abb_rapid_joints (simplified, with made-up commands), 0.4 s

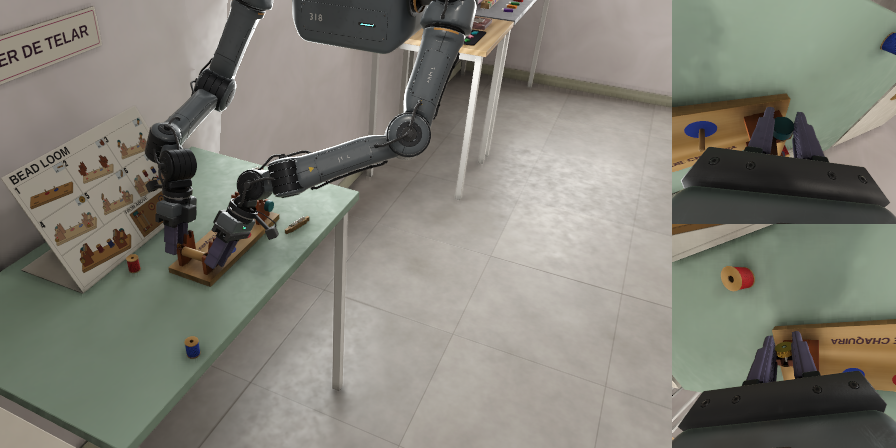R joints 14 19 -15 81 -54 -67 -23, 516 -241 60, 25 0 -97, -97 -1 -25, 24. L joints 35 3 -70 65 -18 -47 -4, 516 -124 58, 46 -30 -83, 88 1 48, 29. Torso joints 701. Base. Camera 1431 608 952, -75 -34 -57, -43 90 1
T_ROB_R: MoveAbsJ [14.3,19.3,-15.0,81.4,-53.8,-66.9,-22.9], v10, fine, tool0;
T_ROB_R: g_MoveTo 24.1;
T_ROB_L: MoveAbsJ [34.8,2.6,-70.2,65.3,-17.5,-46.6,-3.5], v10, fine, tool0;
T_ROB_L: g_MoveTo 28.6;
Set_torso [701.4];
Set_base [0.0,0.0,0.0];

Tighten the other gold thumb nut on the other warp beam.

T_ROB_R: MoveAbsJ [33.4,3.3,7.8,45.9,-68.1,-93.8,-30.1], v400, fine, tool0;
T_ROB_R: g_MoveTo 0.4;
T_ROB_L: MoveAbsJ [37.9,4.2,-96.9,65.5,21.1,-42.6,-12.4], v300, fine, tool0;
T_ROB_L: g_MoveTo 0.6;
Set_base [-0.2,0.0,0.0];
